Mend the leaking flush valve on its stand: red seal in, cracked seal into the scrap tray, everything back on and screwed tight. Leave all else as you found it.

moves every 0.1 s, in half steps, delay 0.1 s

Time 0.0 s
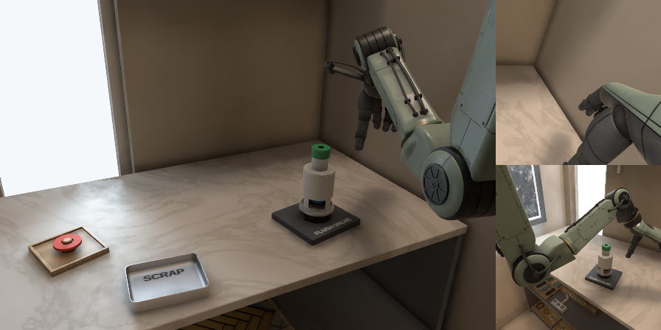C524 R573591502498600509556493582115t519487648i527625649m505626650r484626645e576568391

hold
B496500500
B485500500
B471500501
B459500501
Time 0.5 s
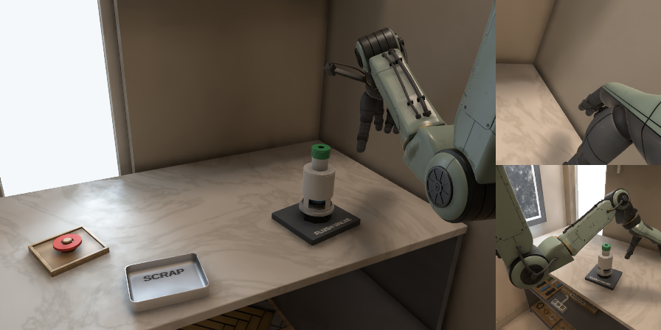C524 R574592499498600509556494583115t519487648i527625649m505626650r484626645e577568389

B453500501
B453500501
B458500501
B468500500
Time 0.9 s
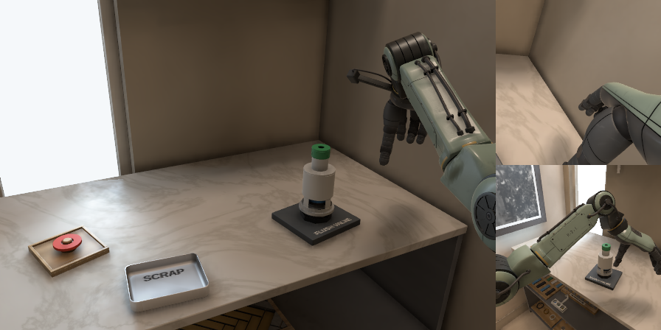C524 R582591479498600510556493583115t519487648i527625649m505626650r484626645e584568371

B482500500
hold
hold
hold
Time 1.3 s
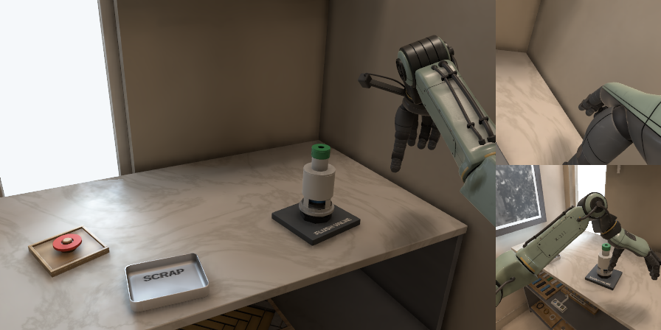C524 R584591473498600510556493583115t519487648i527625649m505626650r484626645e588568362

hold
hold
hold
hold
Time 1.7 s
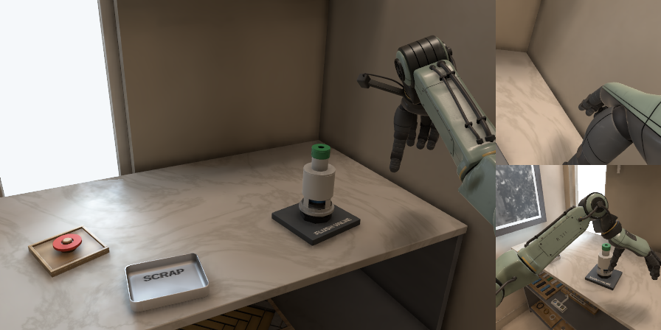C524 R584591473498600510556493583115t519487648i527625649m505626650r484626645e588568362

hold
hold
Ri501500500r500492501
Ri502500500m501500500r500462497
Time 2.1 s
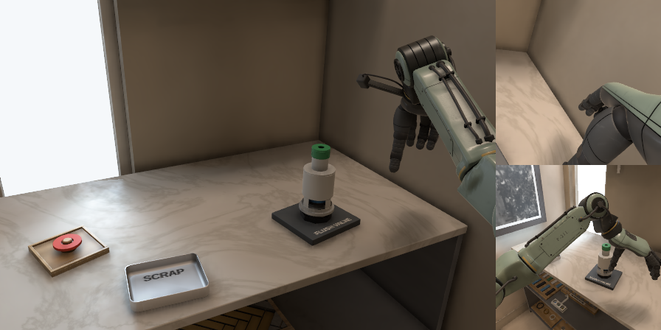C524 R584591474498600509556493583115t519487648i527625649m505626650r484626645e588568362

Ri503500500m502500500r502429468
Rm503500500r502437444
Rr504468442
Rr501493467
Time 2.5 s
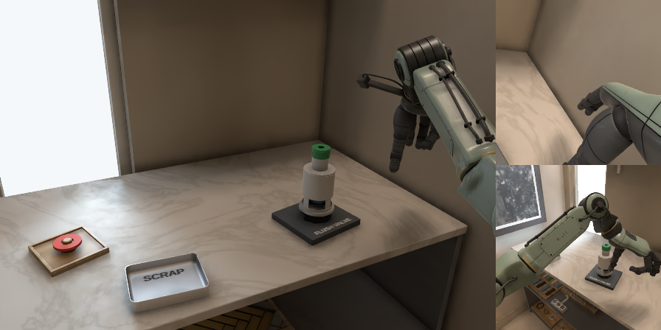C524 R584591474498600509556493583115t519487647i530625649m508626650r486550601e588568362

hold
Rr500500497
R489496500501496498500t500503501i500494501m500497500
R466486498503486497500t500506501i500491501m500493500
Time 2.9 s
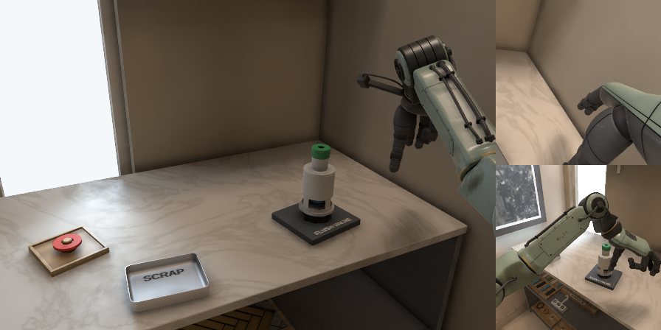C524 R584591474498600509556493583115t519487647i530625649m508626650r486548581e588568362

R439476495508474497500t500509501i500489500m500491500
R418468492511464494500t500510500i500490500m500490500
R406464491512460492500t500510500i500490500m500490500
R404462490511460494500t500510500i500490500m500489500
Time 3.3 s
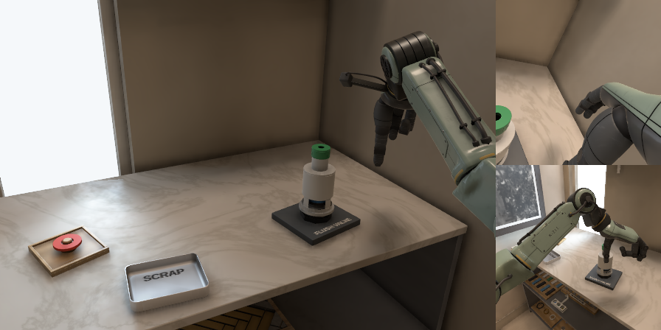C524 R569585473500599516536485592095t520498649i530610650m508614650r486549580e587568360

R403464492511458494500t500511500i500490500m500489500
R403464492511458494500t500511500i500496500m500490500
R412466491510462493500t500504500i500497500m500495500
R431474493509470495500t500503500m500497500
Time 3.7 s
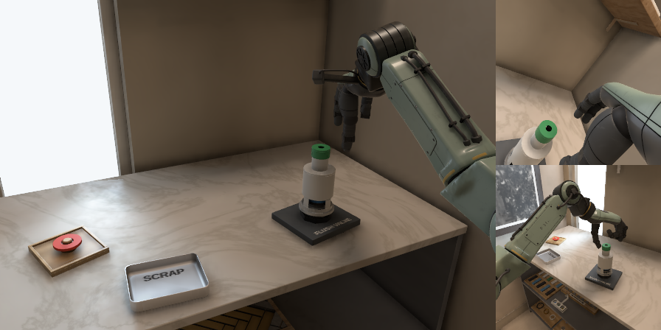C524 R548577471500597524505476597070t520512649i530600650m508601650r486549580e585568359

R455482498505480498500t500505500i500496500m500497500r500500499
R480492500502490501500t500499500i500499500m500499500
R497498501t500501500i500499500m500499500
Rt500499500i500501500
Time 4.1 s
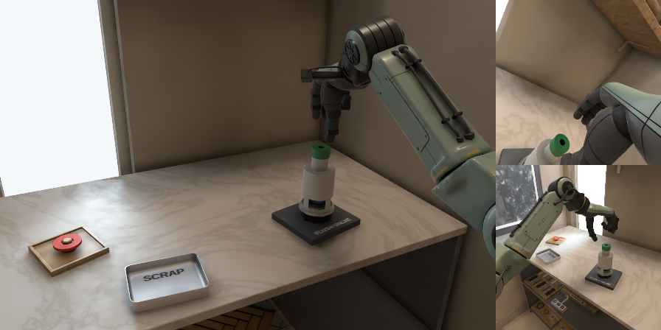C524 R539574470499596527492472596066t520513649i530598650m508599650r486549579e584568360

hold
R499502502497504501500t500503500i500497500m500497500
R499510508492514503500i500499500m500499500
R500518515486526502500t500514499i500493500m500494499r500500498
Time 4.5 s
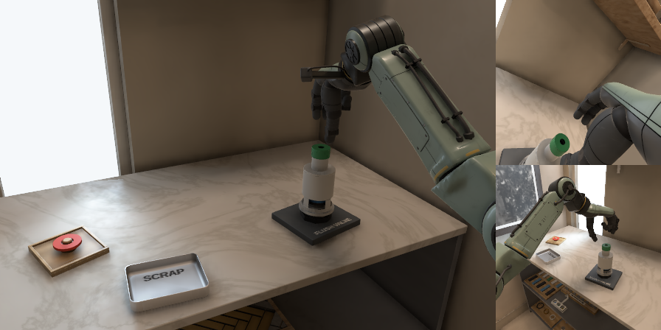C524 R539574471498597526495474596063t520515649i530597650m508597650r486549579e583568360

R500526520479534502500t500502500i500498500m500498500r500500501
R498528523477538503500t500507499i500495499m500495499r501500500
R499526522477538503500t500495500i500501499m500501500r500500501
R500526515481534503500i500502500
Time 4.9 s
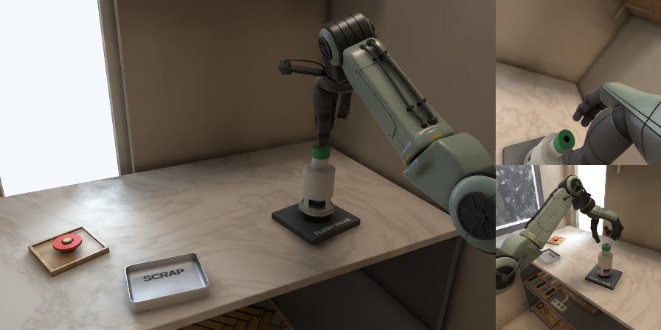C524 R539580474501599511521489597051t520522648i530592650m508593649r487549579e577566370

R500528511487530501500
R501532507491526500500
R500532504495522502500
R499526502497518501500
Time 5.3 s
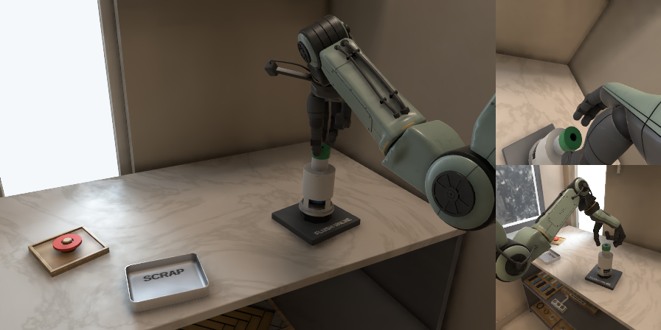C524 R540587476500600501542499591058t520518648i530595650m508594649r486549579e572563378

R500512500
hold
hold
R499500497500496500500t500504500i500497500m500498500
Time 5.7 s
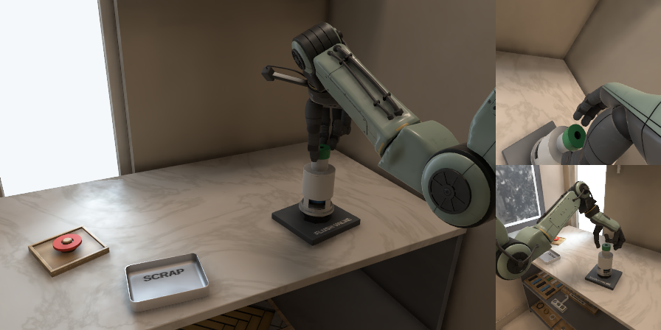C524 R539590476500600500548500588058t520518648i530595650m508594649r486549579e571562379

R500500496500492500500t500507500i500494500m500494500
Rt500510500i500491500m500491500
R501498498499492502500t500511500i500489500m500489500
R498500499499468502500t500510500i500489500m500489500
